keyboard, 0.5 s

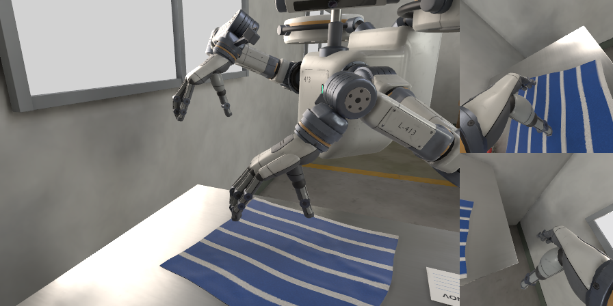R -63 129 743, 0 100 0, -95 0 -32, 96, tips 15 -12 123, 21 106 124, 4 106 125, -13 107 122, -28 104 102. L 68 250 482, 1 100 0, 99 -1 -14, 96, tips 15 12 123, 21 -106 124, 4 -106 125, -13 -107 122, -28 -104 102. Camera 1220, -1 29 96, 100 2 0

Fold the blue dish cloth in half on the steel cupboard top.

L> a16 f21 w7 e20
